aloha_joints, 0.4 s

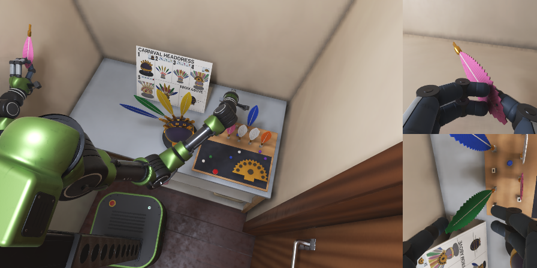R joints 46 16 89 42 -53 135, 571 -594 1040, 43 -7 -90, -89 16 -43, 57, tips 0 -38 145, 12 37 146, -12 36 146. L joints 7 -18 134 7 -43 -6, 558 262 1274, 93 5 38, 38 1 -93, 0, tips 0 22 146, 12 13 123, -12 14 121. Torso joints 768. Base. Camera -46 -524 2022, 42 5 -91, 11 -99 0
[0.128, -0.316, 2.331, 0.115, -0.759, -0.098, 0.00, 0.000, 0.022, 0.146, 0.012, 0.013, 0.123, -0.012, 0.014, 0.121, 0.806, 0.275, 1.560, 0.740, -0.925, 2.352, 0.45, 0.000, -0.038, 0.145, 0.012, 0.037, 0.146, -0.012, 0.036, 0.146, 0.768, 0.000, 0.000, 0.000]

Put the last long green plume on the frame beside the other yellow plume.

[0.127, -0.315, 2.330, 0.114, -0.759, -0.097, 0.00, 0.000, 0.008, 0.141, 0.012, 0.015, 0.122, -0.012, 0.017, 0.120, 0.807, 0.257, 1.513, 0.776, -0.877, 2.288, 0.45, 0.000, -0.038, 0.145, 0.012, 0.037, 0.146, -0.012, 0.036, 0.146, 0.768, 0.000, 0.000, 0.000]
